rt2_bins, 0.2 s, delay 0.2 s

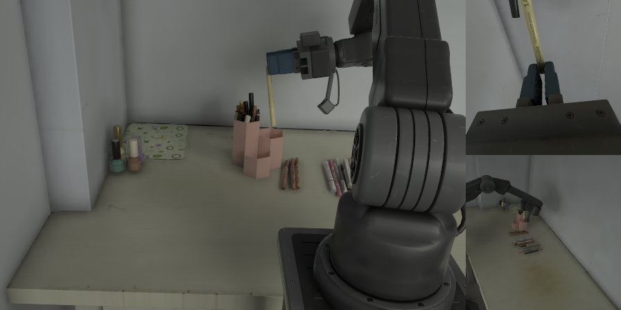R 561 68 220, 6 98 -20, -100 6 0, 9. Camera -385 164 492, 89 -2 -45, 0 -100 4

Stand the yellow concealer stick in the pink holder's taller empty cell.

0 128 127 123 128 128 128 233
